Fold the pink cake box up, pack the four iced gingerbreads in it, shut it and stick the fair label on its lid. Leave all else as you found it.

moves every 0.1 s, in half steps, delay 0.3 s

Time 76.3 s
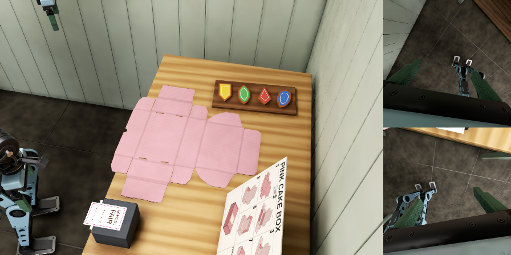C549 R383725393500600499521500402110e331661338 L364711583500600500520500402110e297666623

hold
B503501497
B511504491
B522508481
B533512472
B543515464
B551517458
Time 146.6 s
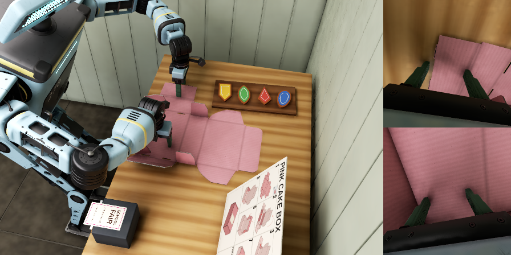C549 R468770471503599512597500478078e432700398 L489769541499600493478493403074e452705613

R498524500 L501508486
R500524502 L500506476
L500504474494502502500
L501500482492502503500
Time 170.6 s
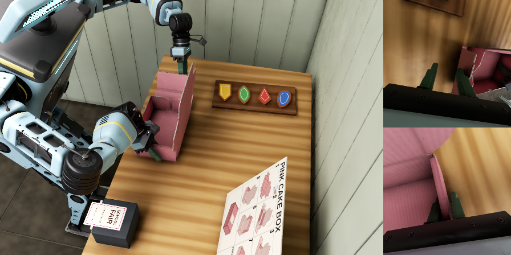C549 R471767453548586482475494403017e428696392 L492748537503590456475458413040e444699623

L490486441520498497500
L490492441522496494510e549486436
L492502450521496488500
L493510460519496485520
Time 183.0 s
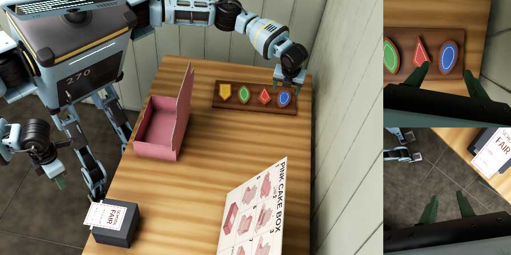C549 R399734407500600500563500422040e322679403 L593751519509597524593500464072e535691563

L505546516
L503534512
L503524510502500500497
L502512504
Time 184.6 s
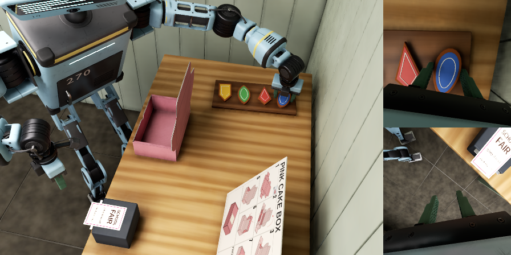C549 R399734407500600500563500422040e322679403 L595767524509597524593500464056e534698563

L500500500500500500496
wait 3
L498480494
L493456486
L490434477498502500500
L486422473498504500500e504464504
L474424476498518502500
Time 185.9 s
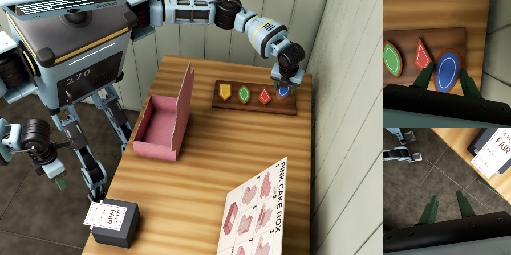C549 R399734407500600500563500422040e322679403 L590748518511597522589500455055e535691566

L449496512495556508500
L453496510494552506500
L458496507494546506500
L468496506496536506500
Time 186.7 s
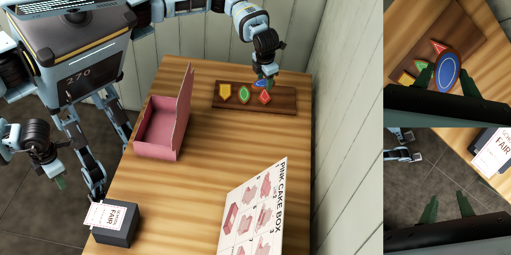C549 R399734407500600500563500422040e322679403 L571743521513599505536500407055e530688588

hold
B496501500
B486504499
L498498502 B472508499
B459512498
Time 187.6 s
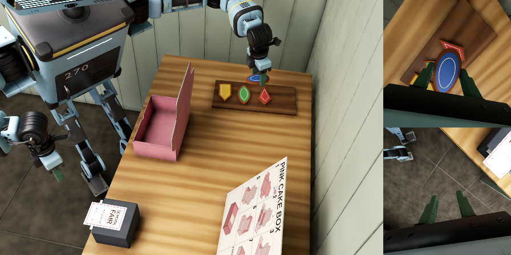C549 R395734417500600500563500422040e318679414 L565743531513599505532500405055e525688600

B463511498
B476507499
hold
hold
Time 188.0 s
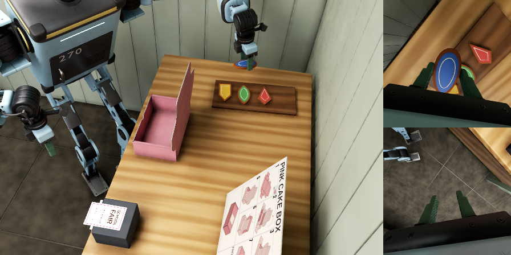C549 R384734440500600500562500422040e307679437 L555742552513599504531499405055e516688621

hold
hold
hold
hold
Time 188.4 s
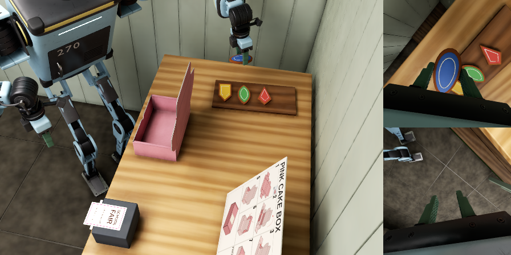C549 R381734446500600500562500422040e304679443 L553743558513599504531500405055e514688627

hold
hold
L477500492500510502500
L452500481500522502500
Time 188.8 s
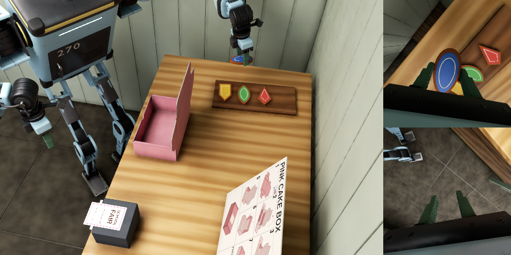C549 R381734446500600500562500422040e304679443 L553743557513599504531500405055e514688626

L430500473500532504500
L413500466500538506500
L405500463500542506500
L399500463501542508500
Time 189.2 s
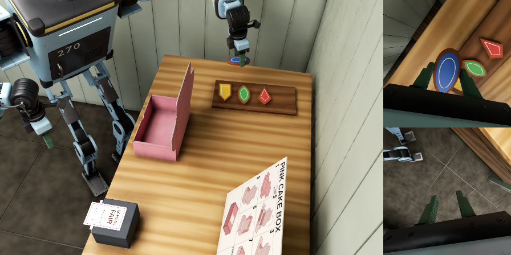C549 R381734446500600500562500422040e304679443 L548743555513599503523500403055e514688627

L395500470501536510500
L394500480501528512500e505498486
L391500492501516512500e503498492
L390500500501506514500e503500490
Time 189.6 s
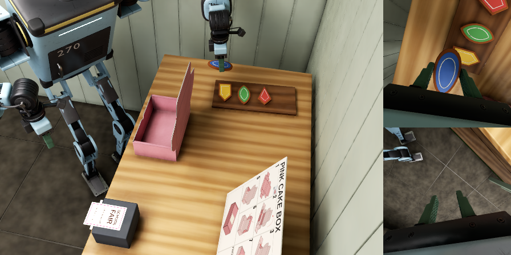C549 R381734446500600500562500422040e304679443 L528743548509600500493501400055e514689625

L392502500503502514500
L399500487503500510500
L422500452500498502500
L450502418498498496500
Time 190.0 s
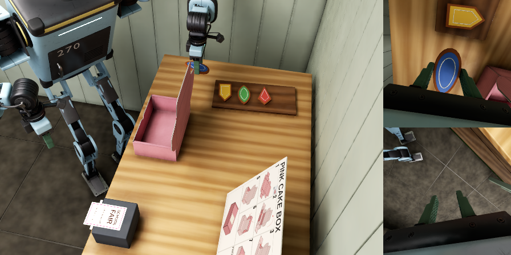C549 R381734446500600500562500422040e304679443 L504743546501600500479500402055e515689623

L469502400497500492500e509506377
L478500395497500488500
L482498395497500486500
L484500395497500486500
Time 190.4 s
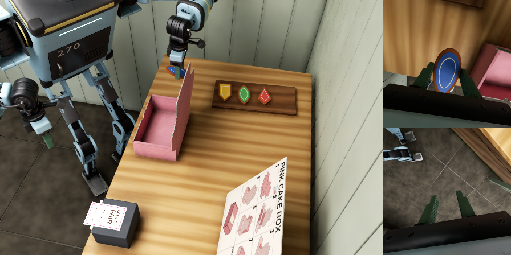C549 R381734446500600500562500422040e304679443 L487743536499600500479500402055e518692607

L484500393495500486500
L482500395495500486500
L482500395495500486500e463490401
L484500397495500486500
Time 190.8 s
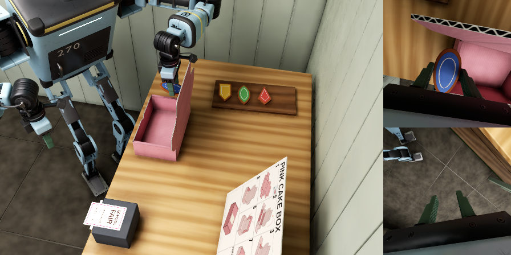C549 R381734446500600500562500422040e305679443 L482743513508600499479501402055e517693581

L487498405495500486500
L488500415497502488500
L489500431497502492500
L492500448498500494500
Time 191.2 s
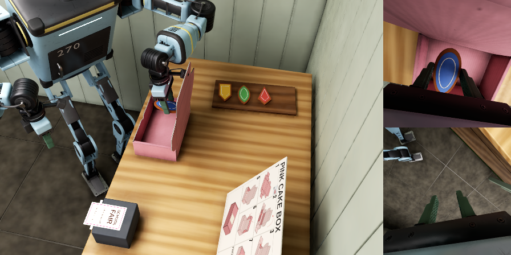C549 R381734446500600500562500422040e305679443 L478743490518598497479500402055e509691558

L498498472498500496500
hold
hold
hold
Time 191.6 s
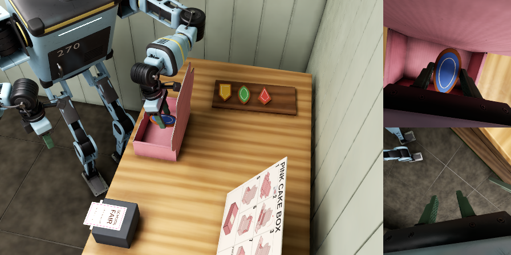C549 R381734446500600500562500422040e304679443 L475743475524597495479501402055e500691545

hold
hold
L500502500
L502502498
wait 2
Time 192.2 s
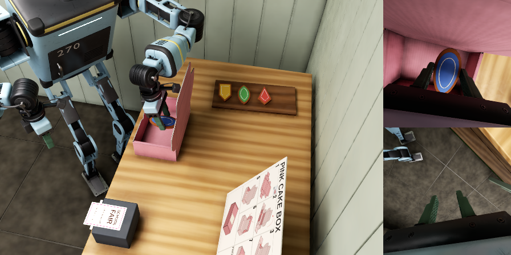C549 R381734446500600500562500422040e304679443 L475743473525597495479500402055e500691545

hold
L496524502
L494550504
L496572502e496530500
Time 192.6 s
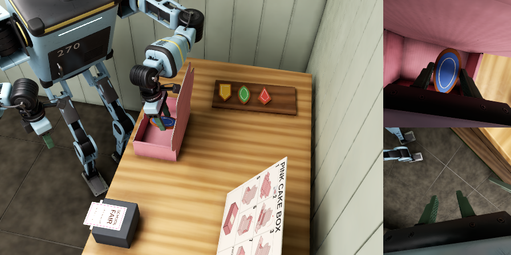C549 R381734446500600500562500422040e304679443 L476743473525597495479500402055e499691545

L498580500e494534500
L500576500e494536500
L500564502
L500546500
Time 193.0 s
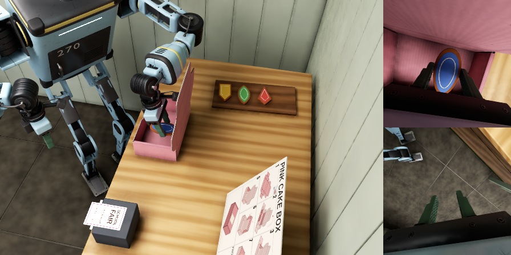C549 R381734446500600500562500422040e304679443 L475755474525597495479500402055e499695545

L500532500500500500511
L500516500
hold
hold
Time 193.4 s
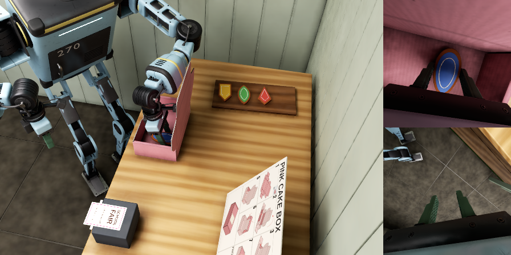C549 R381734446500600500562500422040e304679443 L475767474525597495479500402056e498703545

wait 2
L500476500
L500450500
L502422500e510458499
L500410504500500500512e512450503
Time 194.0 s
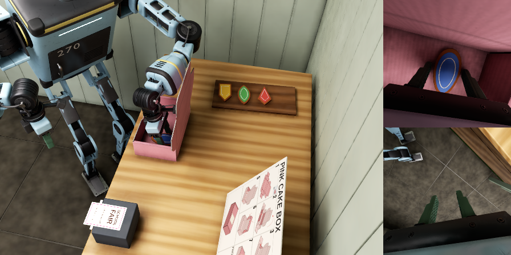C549 R381734446500600500562500422040e304679443 L475768474525597495479500402066e497704545

L504410524500500502500e521454518
L508426550502500506500e535466540
L514458579503498510500e547484565
L518484601503498514500e552500584
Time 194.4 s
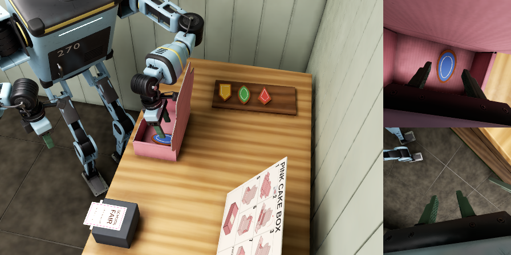C549 R381734446500600500562500422040e304679443 L475751475525597494479500402073e499696545

L518498607503500514500e551506596
L518504611505500514500e546508603
L518502609505500514500e536504604
L518500609505500516500
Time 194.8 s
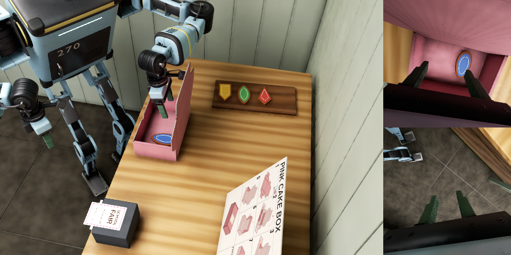C549 R381734446500600500562500422040e304679443 L478743493517598496479499402078e509691558

L516502609505500516500
L516502609503500514500
L518502609503500514500
L522500607505500514500
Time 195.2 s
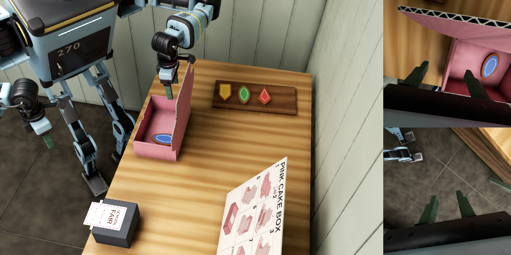C549 R381734446500600500562500422040e304679443 L482743517507600498479500402078e517692581

L541500591505500510500
L563500571
L587500536500500496500
L605502504499500490500
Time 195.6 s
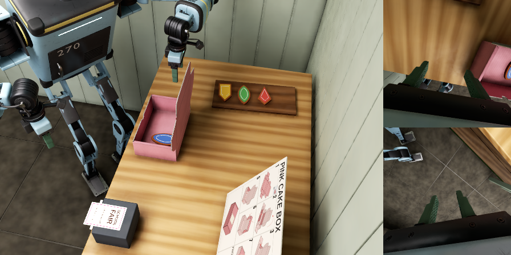C549 R381734446500600500562500422040e304679443 L487743540497600500479500402078e518692608

L612502490497504486500
L611502488495512486500e498492506
L607502486495530488500
L601502484493548490500
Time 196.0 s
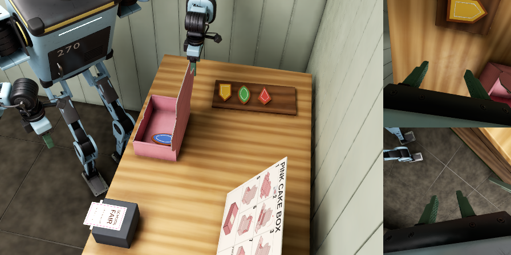C549 R381734446500600500562500422040e304679443 L507743546501600500478500402078e515690623

L593504481491558493500
L589504481491560493500
L585504482494562494500
L585504482494564494500
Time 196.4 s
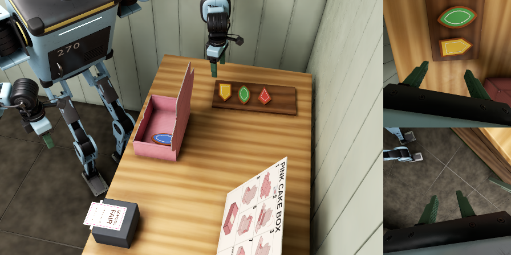C549 R381734446500600500562500422040e304679443 L527743543507600495458498409078e515689624

L583504482492562495500
L583504482491562493500
L583504482491562493500e509502459
L581504482492562495500e510500447
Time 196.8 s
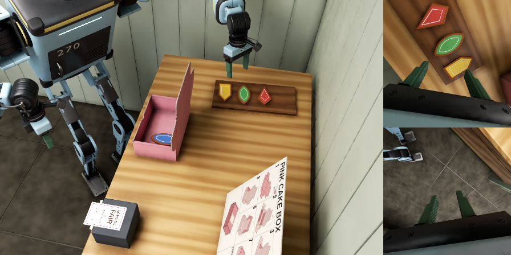C549 R381734446500600500562500422040e304679443 L549744539506599485418496442078e516690620

L573504485494554494500
L563506485496548494500
L547512484496538496500
L535516485496528496500
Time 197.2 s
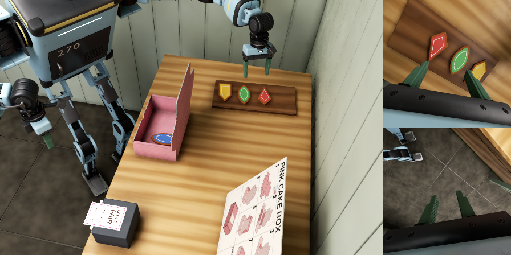C549 R381734446500600500562500422040e304679443 L566745535501597477401497485078e518691611

L519512491
L506504496500504498500
hold
hold
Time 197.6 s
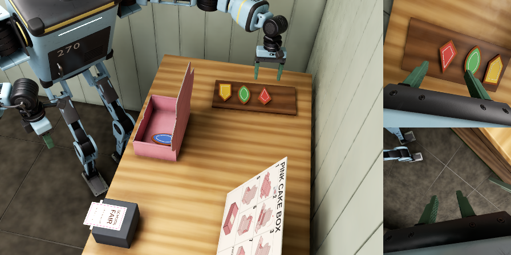C549 R381734446500600500562500422040e304679443 L576748532497597474401499511078e519693598

L499518488500500500496
L498536478
L498550468
L497556466
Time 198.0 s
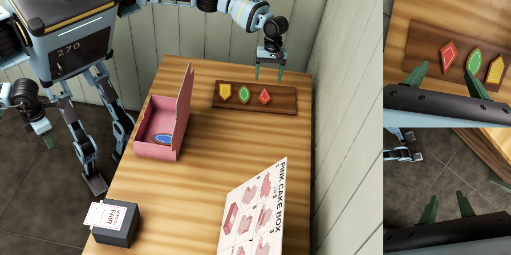C549 R381734446500600500562500422040e304679443 L576748532497597474401500511078e519693597

L498556470
L498550478
L499536486500498498497
L499526490
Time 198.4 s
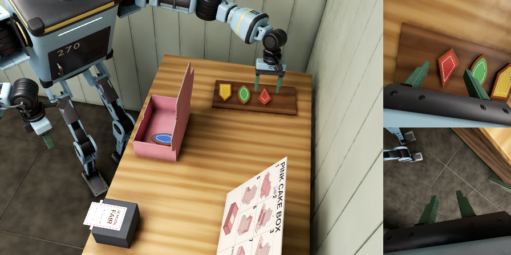C549 R381734446500600500562500422040e304679443 L576758526497597474401500511074e518698589

L500514496500500500500
hold
hold
L500502500500500500496
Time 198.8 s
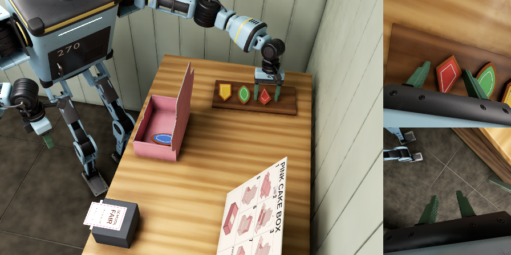C549 R381734446500600500562500422040e304679443 L575766522497597474401500511071e516702584

hold
L500502500500500500496
hold
L500502500500500500496
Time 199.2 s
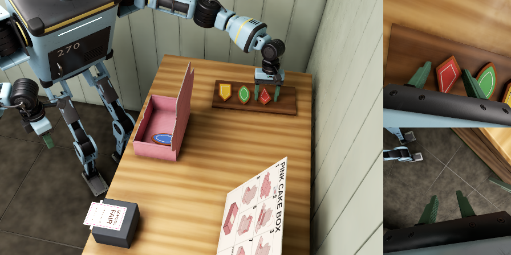C549 R381734446500600500562500422040e304679443 L575766522497597474401500511068e516702583

hold
L500502500500500500496
hold
L500502500500500500496
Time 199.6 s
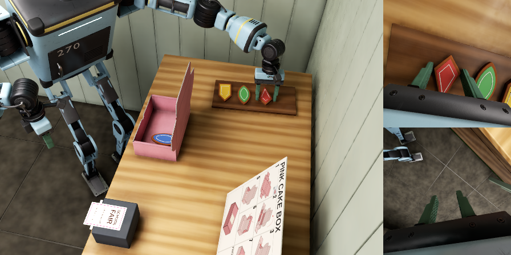C549 R381734446500600500562500422040e304679443 L575766522497597474401500511060e516702583

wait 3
L501480508
L501454518
L502428528500498500500e515462545
L496418532500494502500
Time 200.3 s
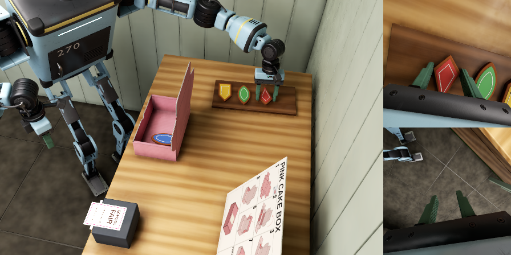C549 R381734446500600500562500422040e304679443 L575766522497597474401500511057e516702583

L476428532502480502500
L456444531504466504500
L438466529506454506500
L426482524506446506500
